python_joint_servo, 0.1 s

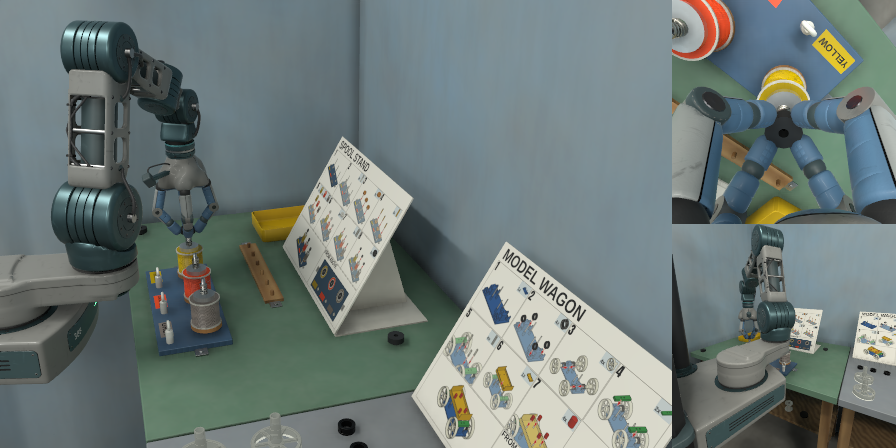R joints -8 -65 7 121 0 52 -29, 315 328 929, 0 0 -100, -21 98 0, 24, tips 0 -22 156, 21 0 155, 0 21 156, -22 0 156. Torso joints 570. Base. Camera 579 -1131 1544, 3 92 -39, 100 -4 0
arm.servo_j([-0.146, -1.142, 0.125, 2.107, 0.007, 0.908, -0.500])
arm.gripper.move(0.024)
arm.move_thumb(0.000, -0.022, 0.156)
arm.move_index(0.021, 0.000, 0.155)
arm.move_middle(0.000, 0.021, 0.156)
arm.move_ring(-0.022, 0.000, 0.156)
torso.move(0.570)
base.move(0.000, 0.000, 0.000)

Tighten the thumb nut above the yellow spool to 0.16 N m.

arm.servo_j([-0.188, -1.088, 0.100, 2.134, 0.008, 0.907, 0.012])
arm.gripper.move(0.009)
arm.move_thumb(0.000, -0.009, 0.150)
arm.move_index(0.003, 0.000, 0.146)
arm.move_middle(0.000, 0.001, 0.145)
arm.move_ring(-0.002, 0.000, 0.146)
